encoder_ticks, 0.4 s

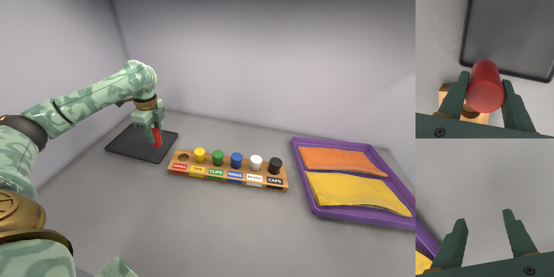R joints 129 58 -124 123 -110 88 -64, 433 -271 908, 1 -1 -100, -99 -14 -1, 45. L joints 57 71 -37 103 125 -128 -5, 464 438 905, 0 0 -100, 97 24 0, 38. Torso joints 247. Base. Head 32 41. Camera 177 44 1289, 64 39 -66, 52 -85 0
3510,2709,639,3444,793,3050,1317,45,2693,2852,1631,3224,3465,586,1988,38,247,0,0,2048,2407,2519

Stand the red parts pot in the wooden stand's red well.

3510,2709,640,3445,793,3050,1317,45,2767,2767,1550,3263,3474,546,2130,35,247,0,0,2048,2405,2519
